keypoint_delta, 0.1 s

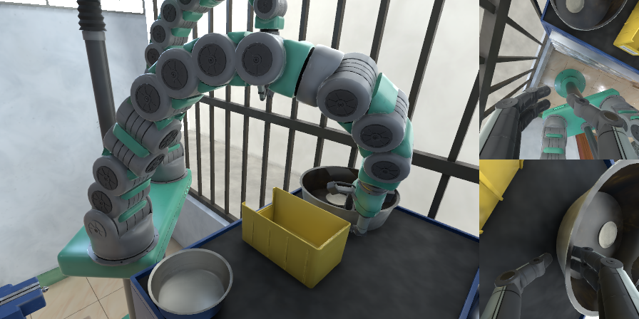R 285 394 556, 7 90 42, 15 -43 89, 23, tips 0 -19 146, 12 21 147, -12 21 147. L 83 155 870, 0 100 0, -43 0 -90, 23, tips 0 20 146, 12 -21 147, -12 -21 147. Camera 435, 1 40 92, 100 -3 0

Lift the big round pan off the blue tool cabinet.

R501502500501497508498505491t500506500i500495500m500495500 L500500500504500509496500492t500494500i500505500m500505500
